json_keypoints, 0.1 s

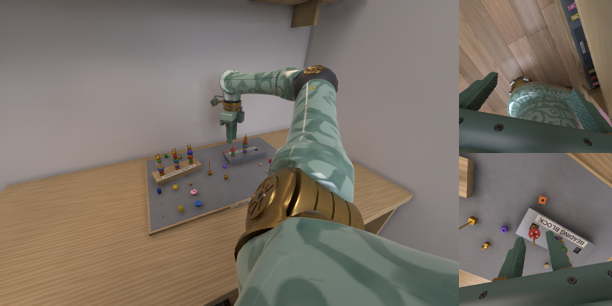R 311 -701 962, 0 0 -100, -12 -99 0, 32. L 384 147 582, 0 0 -100, 0 -100 0, 110. Base. Head -74 32. Camera 139 -86 1286, 24 -82 -52, -96 -28 0
{"right": {"points": [311.3, -700.2, 1082.3, 314.4, -674.7, 962.2, 308.3, -726.3, 962.4]}, "left": {"points": [384.2, 147.0, 701.7, 384.2, 82.0, 581.6, 384.2, 212.0, 581.7]}, "base": [0.0, 0.0, 0.000], "head": [-1.283, 0.553]}

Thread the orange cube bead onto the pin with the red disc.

{"right": {"points": [325.5, -710.8, 1088.8, 332.2, -687.2, 968.7, 318.7, -735.0, 968.8]}, "left": {"points": [384.3, 146.6, 701.8, 384.3, 81.6, 581.8, 384.3, 211.6, 581.8]}, "base": [0.0, -0.1, 0.000], "head": [-1.281, 0.554]}
